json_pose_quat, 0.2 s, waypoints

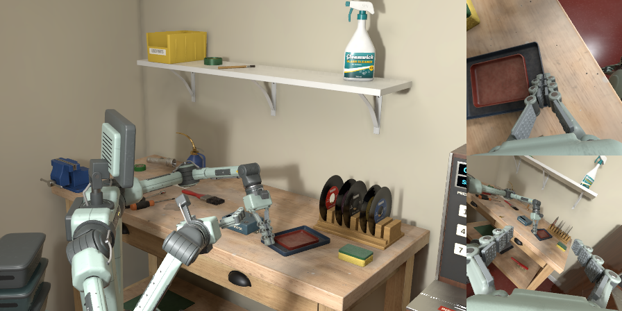R 422 -336 299, 35 93 -10, 91 -31 27, 116. L 610 96 27, 24 -44 -87, -88 -48 0, 2. Camera 367 -1610 824, 7 96 -28, 100 -7 0
{"right": {"position": [0.422, -0.336, 0.299], "rotation": [0.304, -0.545, -0.502, -0.599], "gripper": 0.116}, "left": {"position": [0.610, 0.096, 0.027], "rotation": [0.133, 0.830, -0.495, 0.222], "gripper": 0.002}}

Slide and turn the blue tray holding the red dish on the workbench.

{"left": {"position": [0.609, 0.081, 0.028], "rotation": [0.125, 0.846, -0.465, 0.227], "gripper": 0.000}}
